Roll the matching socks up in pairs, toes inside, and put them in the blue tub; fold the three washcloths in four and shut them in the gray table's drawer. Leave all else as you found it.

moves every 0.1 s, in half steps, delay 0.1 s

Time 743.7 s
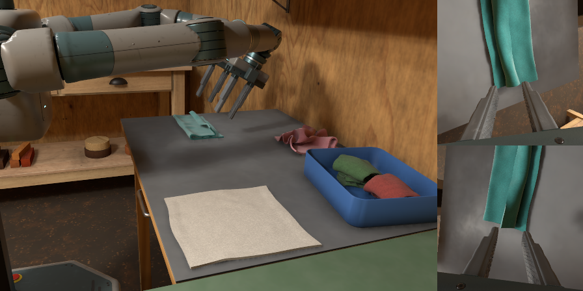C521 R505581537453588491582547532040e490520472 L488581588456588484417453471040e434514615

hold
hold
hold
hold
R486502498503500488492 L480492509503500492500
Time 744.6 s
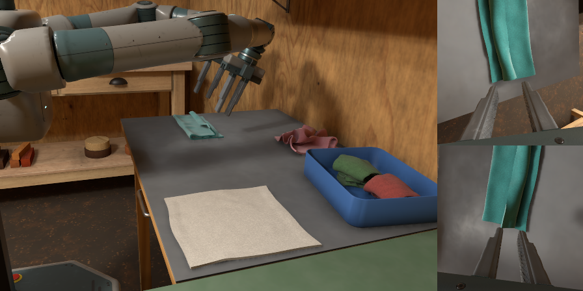C521 R502581537465593494588535533017e493514461 L483578591462592487413460470040e424511624

R461512501514504465494 L443484535508500479500
R459514501515504466500 L443486538506500480500e413486554
R456516501513504467500 L441486539508500479500
R453520500513502467500 L437486540508500479500
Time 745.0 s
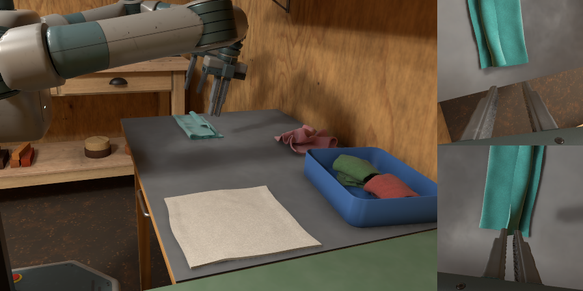C521 R496584538485599502593514533011e494508452 L474576598474596491409473468040e409508633

R452524500512502468489 L438486542508500479500
R457528502512502468500 L440488541507500477500
R462530504512502468500e491470504 L443488539506500480500
R476530505510502473500 L449488537507500481500
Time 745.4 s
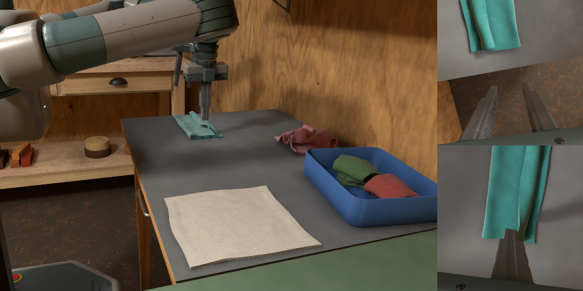C521 R488588538504600508595494532000e493503450 L464574605487599496406486467040e392509641

R487528506508502479500 L454488534506500484500
R498528505505500487500 L461488529505500487500
R505526506505500491500 L463490526505500487500
R510522508 L467490524504500489500
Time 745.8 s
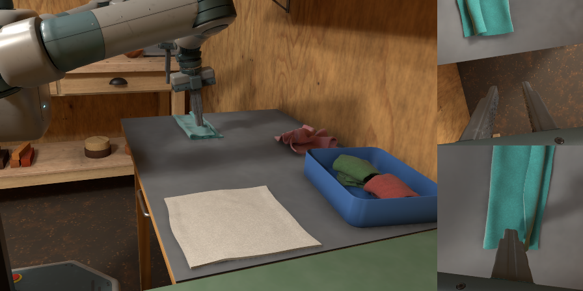C521 R486593540515598512593482531000e493501452 L457573611496600499406496467040e380511645

R516514510503500497500 L467490524504500489500
R527508516 L467490524504500489500
R533506520 L467490524504500489500
R532504522 L470492521503500492500
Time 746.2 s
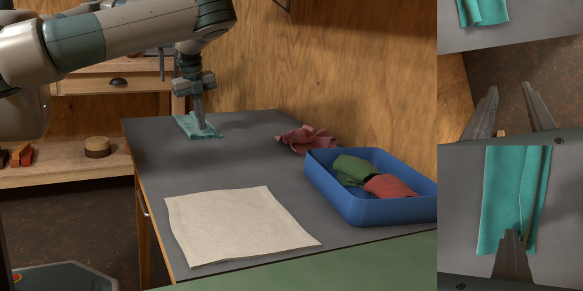C521 R490596542517598513593479531000e493504453 L452572615503600501406503467040e370513647

R527502525 L473494519503500492500
R517500527 L477496517
R510500531 L479496516502500495500
R502500537 L481496516503500497500
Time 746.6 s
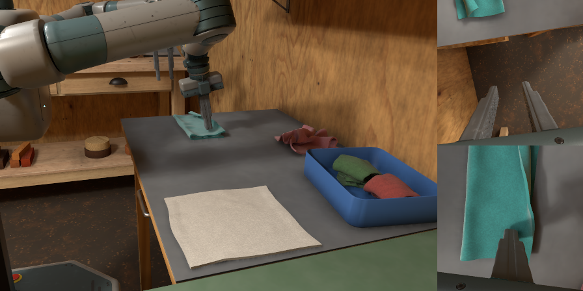C521 R494597546517598513593480531000e493506457 L447571619507600502406507467040e364516648

R499500540 L482496513503500497500
R494500545 L484498512
R492500545 L486498509501500497500
R494498534 L492498506
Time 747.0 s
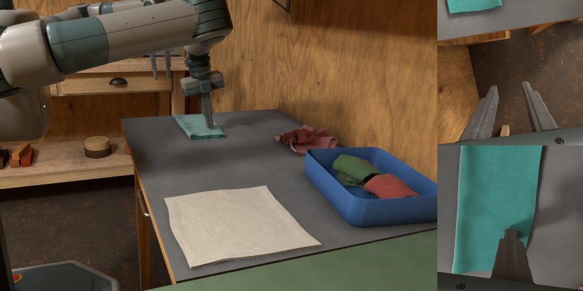C521 R494597553517598513593480531000e491508464 L445571621509600503406510467040e360517648

hold
hold
hold
hold
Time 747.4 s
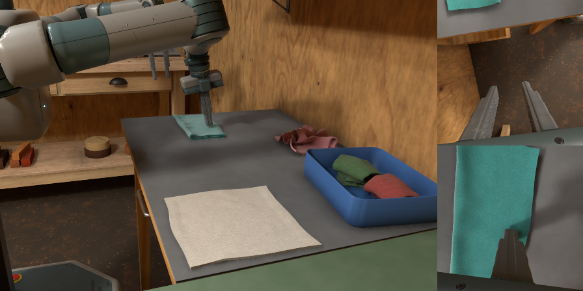C521 R494597557517598513593479531000e490508466 L444571622510599503406510467040e359517648

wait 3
R499498498
hold
hold
R497486495499514503510
R497474488499526507500
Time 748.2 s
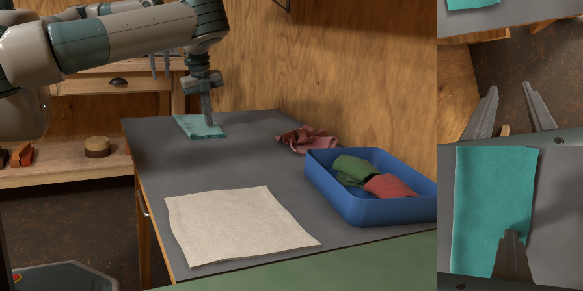C521 R493597557517598513593480529010e490508466 L444571622510599503406510467040e359517648

R495464485499536512500
R495464480497540512505
R497472479497542512500
R497480479499542512500
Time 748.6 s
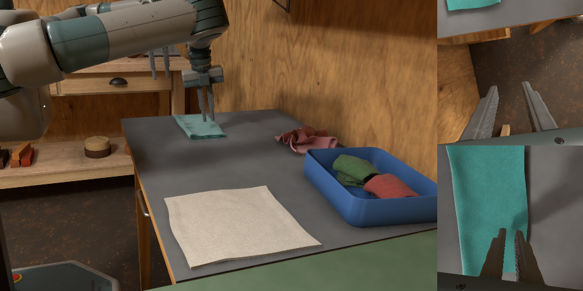C521 R493591554513599509599486509015e489505465 L444571622510599503406510467040e359517648

R495488480501542511500e500494496
R497492479502540510506e501492493
R497496479502542510500
R499496478502542510500
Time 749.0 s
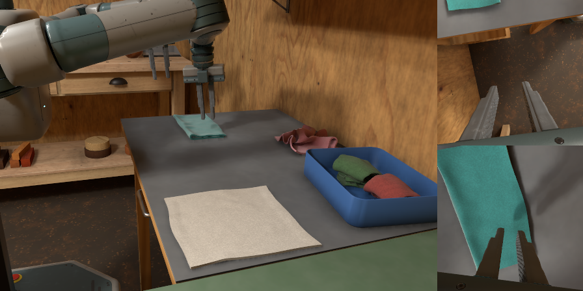C521 R493590551509599507599492485021e490503464 L444571622510599503406510467040e359517648

R499498478502542508500
R499498478503542507507
R496500478503542507500
R498500477503542507500
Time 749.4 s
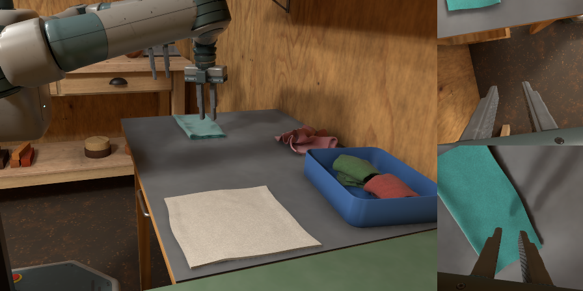C521 R493590548506600506592497462028e491503461 L444571622510599503406510467040e359517648

R500500476502542508500
R501500478502542510506
R498500477502542510500
R498500477504542509500
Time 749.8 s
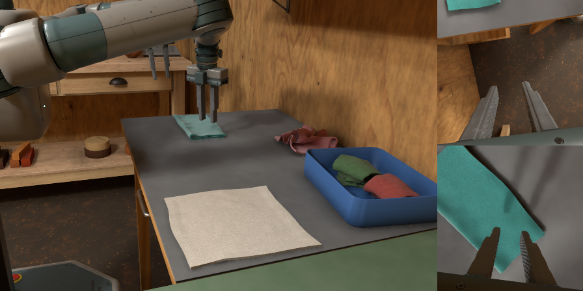C521 R493590545502600507581502441034e492503457 L444571622510599503406510467040e359517648

R500500476503542507500
R500500476503542507506
R500500476502540508500
R499502474502540508500
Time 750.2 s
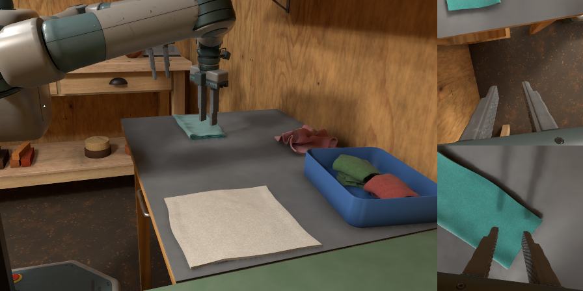C521 R493591541500600508564506424040e493502453 L444571622510599503406510467040e359517648

R501502473504542509500
R501502473504542509506
R503502472504542509500
R502504475502540508500
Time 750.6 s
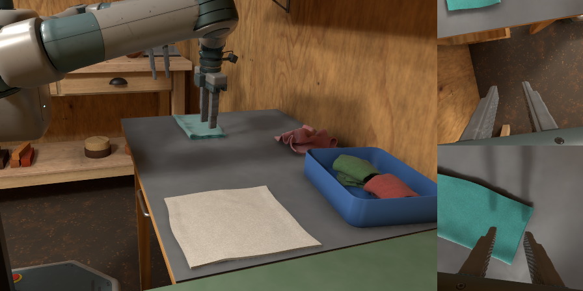C521 R493591537497599511544511411046e494502448 L444571622510599503406510467040e359517648

R501502482501528506500
hold
hold
R498498496500502500500
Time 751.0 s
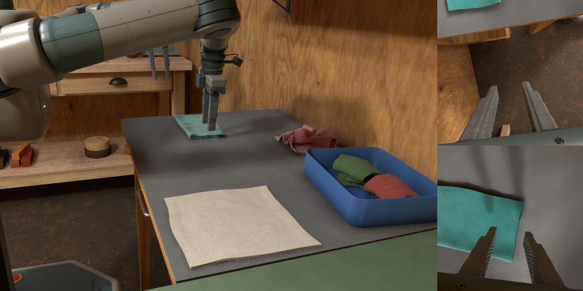C521 R493592535495599511532512406046e494502445 L444571622510599503406510467040e359517648

hold
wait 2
R497518499497500499500
R496538500495500498500e498514525
R496548500
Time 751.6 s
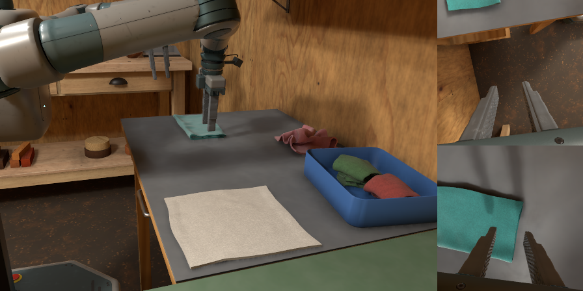C521 R493594535496599510532511406046e494503447 L444571622510599503406510467040e359517648

R497542499497500497500
R499526498
R497514499502500499493
R498506501
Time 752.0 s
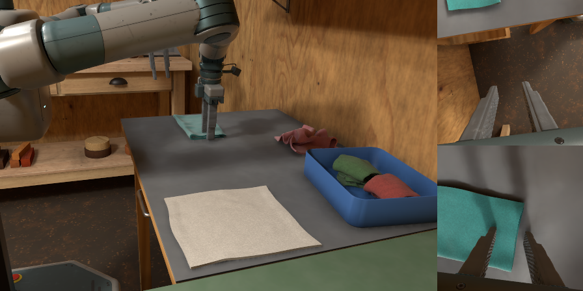C521 R493600536497600509532509406042e494505449 L444571622510599503406510467040e359518648

R496502502503500501492
R497502503504500500500
R495500504505500502495
R496500506505500502500
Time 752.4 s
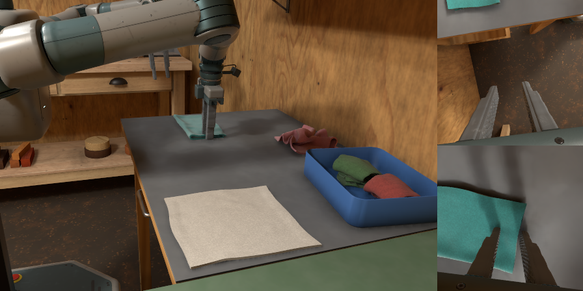C521 R493600536496599511532512406029e495506448 L444571622510599503406510467040e359518648

R495500504505500502495
R495500504505500502500
R496500502505500502500
hold
